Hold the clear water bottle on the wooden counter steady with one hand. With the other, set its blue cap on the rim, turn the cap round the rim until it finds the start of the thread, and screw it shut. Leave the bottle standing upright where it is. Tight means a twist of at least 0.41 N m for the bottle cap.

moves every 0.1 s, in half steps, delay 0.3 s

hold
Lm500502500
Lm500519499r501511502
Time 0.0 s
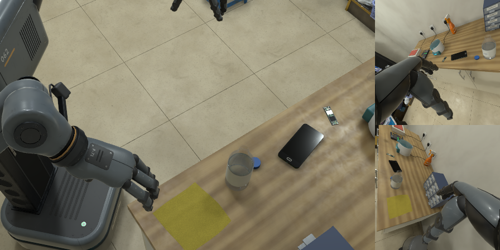C557 R469683336500600500598500480096t517487622i529606624m506607625r482607621e371683319 L506701464499600500402499519096t517513622i529394623m506393625r482393621e452692543

Lm500544486r504542495
Li500501500m500556464r505564468
Lm500543457r504553450
Lm500520467r501526455
hold
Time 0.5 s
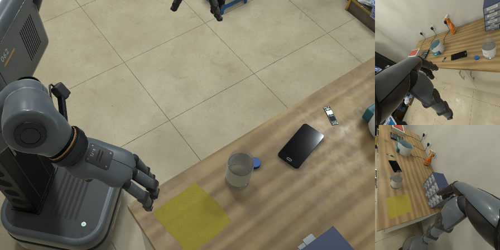C557 R469683336500600500598500480096t517487622i529606624m506607625r482607621e371683319 L506701464499600500402499519081t517513622i529394624m506436611r486434616e452692543

R500500500 Lm500502493r500501493
Li500501501m500501496r500500495
R504506502503502498500t500504501i500496501m500495500r500495500 L509502491498500501500t500494502i499511502
R512516506509504496500 L521506477494500502500t500489502i498517502
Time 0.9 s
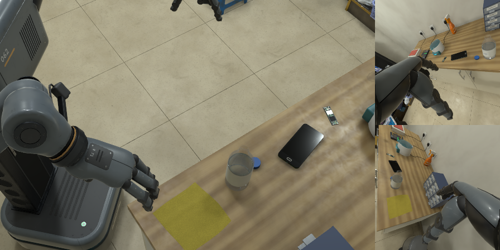C557 R469683336500600500598500480096t517487622i529606624m506607625r482607621e371683319 L506701464499600500402499519071t517513622i529395624m506456578r487460571e452692543

R524532509519506491500i500496501m500495500r500495500 L539510459488500504500t500488501i499514500
R537546513528508487500t500502501 L559516442481502504500t500488500i499510499
R545560517534512485500i500499500 L571520428478502507500t500490500i499509500
R550566521537514483500 L577520422478502507500t500488500i500506500
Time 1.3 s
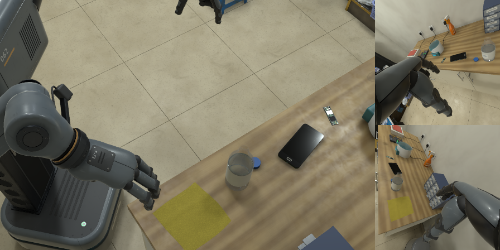C557 R472686338504600507597497478094t517491623i529602625m506602625r482602621e371687319 L510702459498600496402499519053t517503624i527410625m506457575r487460567e455693539

R552568524539514482500 L578520421476502505500t500495500i500505500m500500499r500500499
R552570524540512480500 L577520422475500503500t501483499i499517498m500500497r500500498
R551570525540512480500 L575524423476500505500t500498500i500501500m500500499r500499500
R551572525540514480500 L575530423475500506500t500493500i500506500r500500499
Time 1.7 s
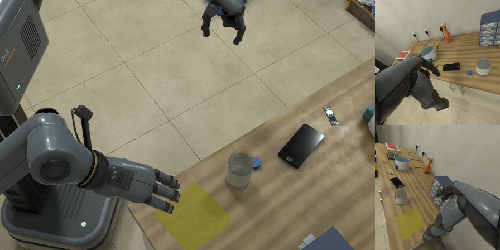C557 R483699343518593532594493468092t517492623i529601625m506601625r483601621e373701317 L526706443492598480402496521037t517491624i527418625m506457575r487460567e462697526

R553572525539514482500 L572542425474502504500t499505500i501491501m500500501r500500501
R553572525537514480500 L566556427474502504500
R552572527539514479500 L557570436475500506500
R550574528540514480500 L547584446476500505500i500498500
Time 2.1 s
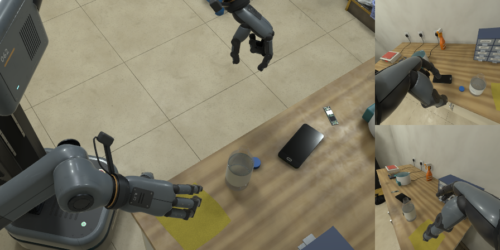C557 R493712348532579553590491458092t517492623i529601625m506601625r483601621e373714318 L539711428488593465403495522028t517485624i526425625m506457574r487460566e466700513

R550574528540514480500 L533598456480500503500
R546576529540514480500 L520606466484498502500
R540580530539514482500 L509610476488498501500e487562475
R534584530539514482500 L501612484
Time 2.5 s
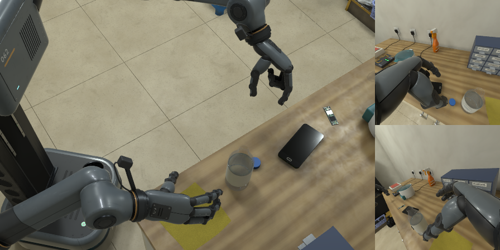C557 R505727354548555568584493447092t517492623i529601625m506601625r483601621e375732324 L550727414483585450403495524034t517489623i527419625m506457574r487460567e467706499

R530580528531512485500 L496610488
R523572525519508491500 L495604489
R517558520509504496500 L494586492
R511542512 L496562495
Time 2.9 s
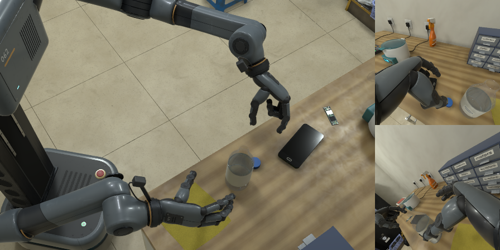C557 R515746361561525575578499437092t517492623i529601625m506601625r483601621e378756343 L551754408482582445403495524035t517489623i527419625m506457574r487460567e464720492

R506522508 L498534497
L496512498
hold
hold
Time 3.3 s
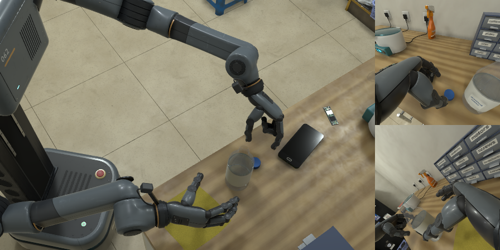C557 R518755364563520575576500436092t517492623i529601625m506601625r483601621e380761349 L550768407483582445403496524035t517489623i527419625m506457574r487460567e462725489

R501500502 L500502500
R508504511 L498508494
R519508523 L495516489
R530512538 L489528485
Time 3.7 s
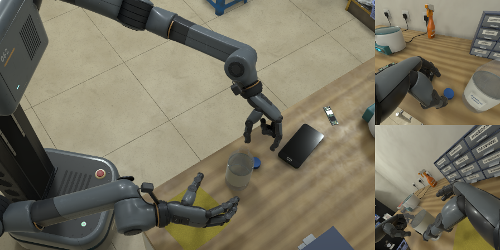C557 R518755364563520575576500436092t517492623i529601625m506601625r483601621e380761349 L550768407483582445403496524035t517489623i527419625m506457574r487460567e462725489

R538516549 L486538481
R541516552 L487540479
R541514549 L491536484
R535512541 L495526489
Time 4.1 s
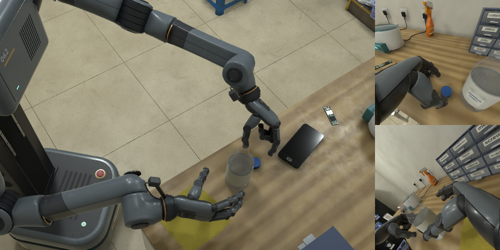C557 R524758372563520575577500436092t517492623i529601625m506601625r483601621e386764356 L548774404483582445403496524035t517489623i527419625m506457574r487460567e461727487

R526508533 L498518494
R519506526 L499512496
R514504519 L498510497
R507504510 L499506498
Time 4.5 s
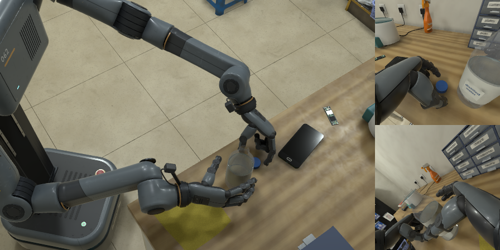C557 R531761381563521575577500436092t517492623i529601625m506601625r483601621e393765364 L547780401483582445403496524035t517489623i527419625m506457574r487460567e460728484

R502500503
hold
hold
hold
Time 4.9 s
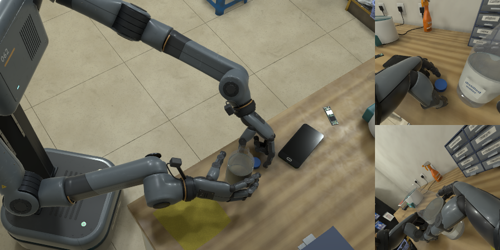C557 R533761383563521575576500436092t517492623i529601625m506601625r483601621e395766367 L547782401483582445403496524035t517489623i527419625m506457574r487460567e459728483

hold
Rt500505500i499494500m500495500r500495500 L500500497t500494500i500505500
L499500496
Rt500505500m500495500r500495500 L499500496i500505500
Rt500504500i500495500m500495500r500495500 Lt500496500i500506500
Rt500505500i500495500m500495500r500495500 Lt500497500i500506500
Ri499495500m500495500r500495500 Lt500497500i500506500
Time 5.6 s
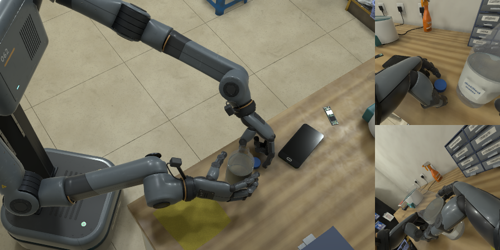C557 R533761383563521575576500435083t517497624i528595625m506597625r483597621e395766367 L547782400483582445403496524028t517485624i526423625m506457574r487460567e459728482

Rt499504500i500495500m500495500r500495500 Lt500496500i500506500
Rt499504500i500495500m500495500r500495500 Li499506500
Rt500504500i500495500m500495500r500495500 Lt499496500i499506500
Rt500504500i500500501m500495500r500495500 Lt499495500i499507500
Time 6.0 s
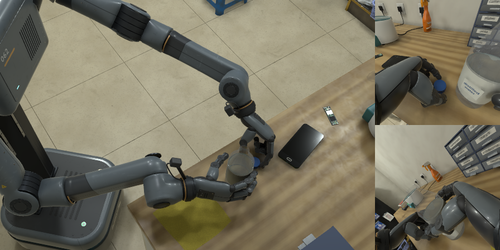C557 R533761383563521575576500435072t517502624i527590625m506592625r483591621e395766367 L547782400483582445403496524022t517482624i526430625m506457574r487460567e459728482

Rt500504500i500501500m500495500r500495500 Lt500496499i500505498
Ri500497500m500499500r500495500 Lt501486497i499514495m500500498r500500498
Rt501514500i499490500m500497500r500498500 Lt502477494i498521491m500500497r500500497
Rt501525498i499485499m500494499r500497500 Lt501484496i499514495
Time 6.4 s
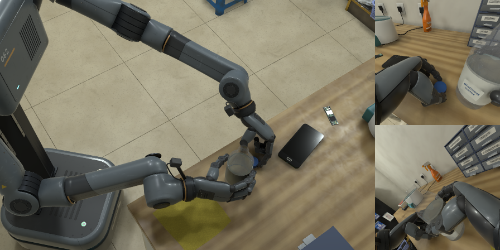C557 R533761383563521575576500435065t517505624i527587625m506587625r484585621e395766367 L547781400483582445403496524018t517480624i525435626m506457574r487460567e459728482

Rt502528497i499486499m500493499r500497500 Lt501488498i499510497m500500497r500500497
Rt502528497i499485499m500492499r500496500 Lt502486497i499513496m500500497r500500497
Rt502527496i499485498m500491499 Lt502488498i499512496m500500497
Lt502489498i499511497m500500497r500500497
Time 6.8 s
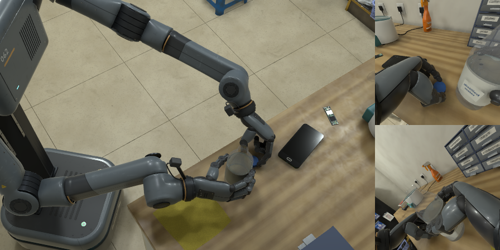C557 R533761383563521575576500436061t517507624i527584625m506586625r484584621e395766367 L547781400483582445403496524015t516478623i525436625m506456572r487460564e459728482

Rt502527496 Lm500500497
R500500497 Lm500500497r500500497
Lm500500497r500499497
hold
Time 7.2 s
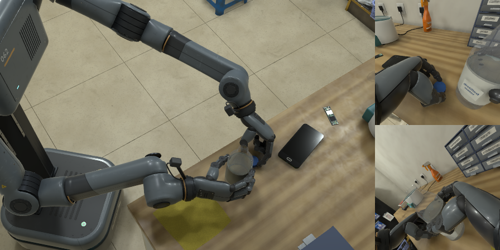C557 R533761383563521575576500436059t517508624i527583625m506584625r484583621e395766367 L547781400483582445403496524016t517478623i525436625m506456568r487460561e459728482

hold
L500484500m500499499r500499499
L500464500
L500436500
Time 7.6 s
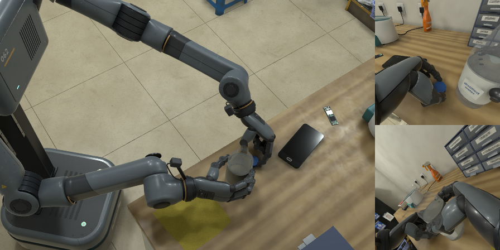C557 R533761383563521575576500436059t517509624i527583625m506584625r484583621e395766367 L547781400483582445403496524016t517478623i525436625m506456565r487459557e459728482

L498418501500498500500
L497406500500488500500
L493406500501474502500t503486497i499514495r500499500e514478542
L490408500501454502500t503484497i498516494e512476536
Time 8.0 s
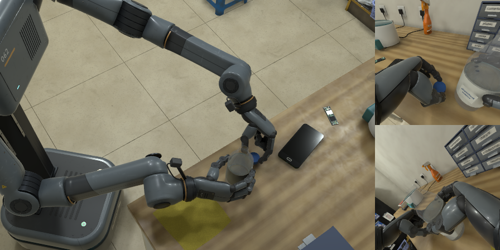C557 R533761383563521575576500436059t517509624i527583625m506584625r484583621e395766367 L547772400483582445403496524016t516478623i525436625m506455564r487458557e462726487

L490416500501440502500t503481496i498519493e512466523
L488414497500430500500t504478495i498521492e514454499
L485410493500422500500t504476494i498523491e516434474
L477410482498416501500t505475493i498524490e513406443
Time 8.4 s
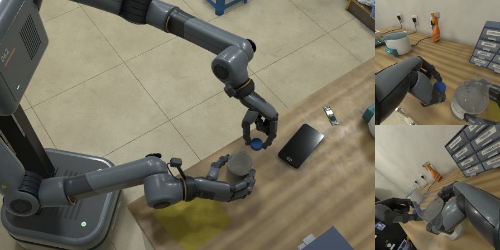C557 R533761383563521575576500436059t517509624i527583625m506584625r484583621e395766367 L546752401497582443400495499016t516478623i525436625m506455564r486457557e464720495

L462422466500416500500e502384404
L448450449501420502500e481390373
L438484436501422502500e447418346
L447508445501440502500e438452357
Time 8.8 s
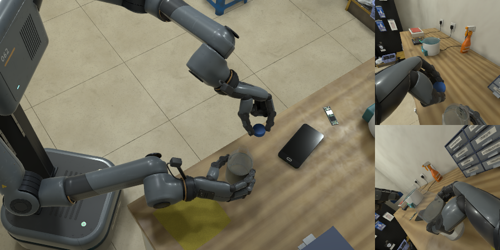C557 R533761383563521575576500436059t517509624i527583625m506584625r484583621e395766367 L544736399525581447413495451015t515478623i525437625m506455564r486457557e467708490

L465522466503464500500e446480406
L485520489501484502500e472494451
L496510501500494500500t506479495i499520492
R501500502 Lt505487497i499513495m500499499r500500499
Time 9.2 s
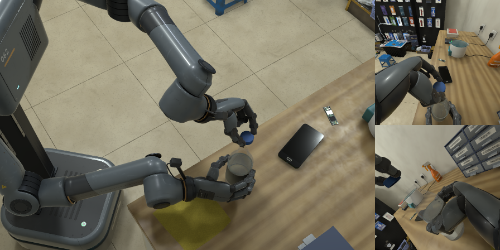C557 R533761383563520575576500435059t517509624i527583625m506584625r484583621e395766367 L533731388549581469452496412015t516477623i525437625m506455564r486457557e456690458

Lt505489498i499511497
hold
Li499511497
R500500500 Lt502489498
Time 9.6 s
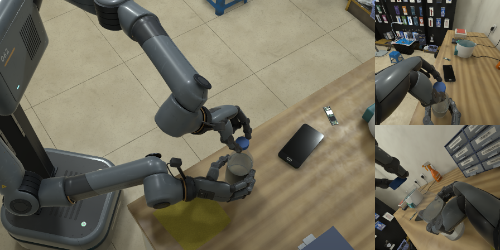C557 R533761383563521575576500436059t517509624i527583625m506584625r484583621e395766367 L532733388551581472457496410016t517478623i525436625m506455563r486457556e455690456

L500500497
hold
hold
hold
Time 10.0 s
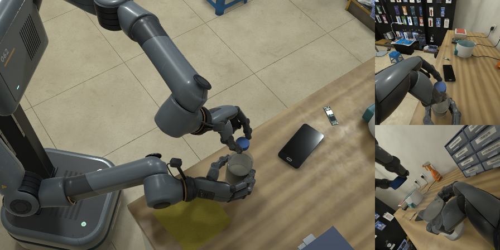C557 R533761383563521575576500436059t517509624i527583625m506584625r484583621e395766367 L532733387551582472457496410017t519478623i525436625m506454563r486457556e455690456

hold
L503508498514518492500
L505516494527534483500
L501518492531526478500t501487498i499513496r500500501
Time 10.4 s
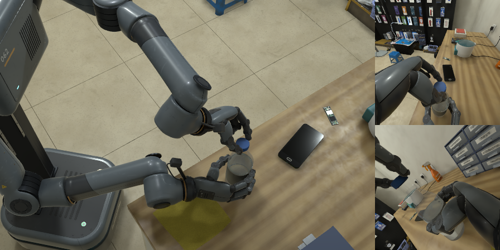C557 R533761383563521575576500435059t517509624i527583625m506584625r484583621e395766367 L532733387551582472456496410017t518478623i525436625m506454563r486457556e454690455

L497514492526510478500t501485497i499515495
L494510492515502487500t501482496i498518494
L498508497505500494500t502489498i499511496e492496489
L502506503
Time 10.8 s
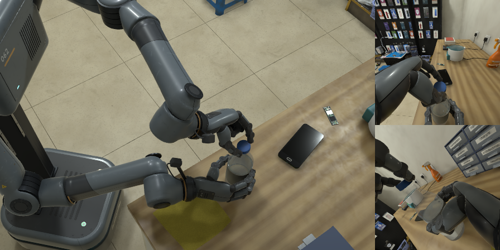C557 R533761383563521575576500436059t517509624i527583625m506584625r484583621e395766367 L533736386555580476443514419017t518478623i525436625m506454563r486457556e456691458

L505502506
R500500500 L505500506
L505498504498500501500
L505500504495500506500
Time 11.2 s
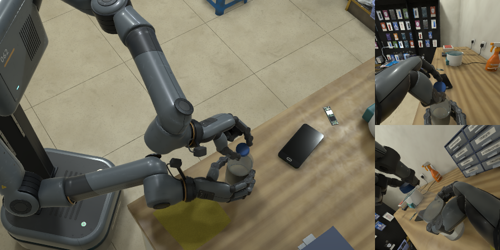C557 R533761383563520575576500435059t517509624i527583625m506584625r484583621e395766367 L533737385560578481444524421017t517478623i525436625m506454563r486457557e454691455

L505502506488500514500t502487497i499512496
L505504506483500517500t502484497i499514496
L506506505480500520500t502481495i499517494
L504506502481500519500t502479495i498519493
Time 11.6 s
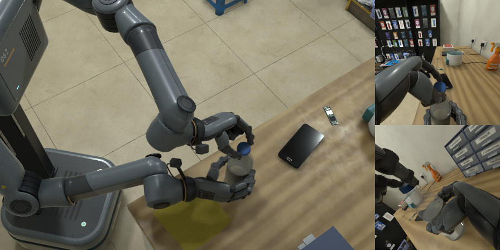C557 R533761383563521575576500436059t517509624i527583625m506584625r484583621e395766367 L533737386558579479443521421017t518479624i525436624m506454563r486457557e455691456

L501506502486500515500t503476494i498521492
L500506500491500509500t504474493i498523490
L500506500t504477494i498521492
Lt504474492i498523490
